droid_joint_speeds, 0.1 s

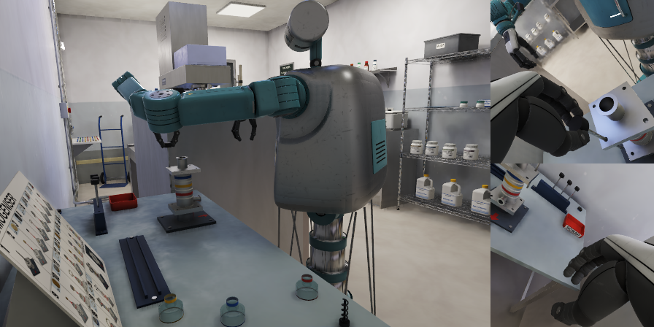R joints 96 55 -83 127 77 -63 31, 421 -128 258, 0 0 -100, 70 71 0, 38, tips 14 20 124, 24 73 125, 7 73 125. L joints 84 50 -62 78 118 -99 -74, 470 270 275, -1 -4 -100, 31 95 -4, 17, tips 16 -32 124, 24 -64 125, 6 -63 125. Torso joints 364. Base. Camera -372 1018 393, 56 -81 -18, -82 -57 -3

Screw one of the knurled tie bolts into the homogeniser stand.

[-0.02, 0.01, -0.02, 0.00, -0.03, 0.02, 0.00, 0.60, 0.000, 0.000, 0.000, 0.000, 0.000, 0.000, 0.000, 0.000, 0.000, -0.16, 0.07, -0.30, 0.03, 0.00, 0.34, -0.26, 0.98, 0.000, 0.000, 0.000, 0.000, 0.000, 0.000, 0.000, 0.000, 0.000, 0.010, 0.000, 0.000, 0.00]
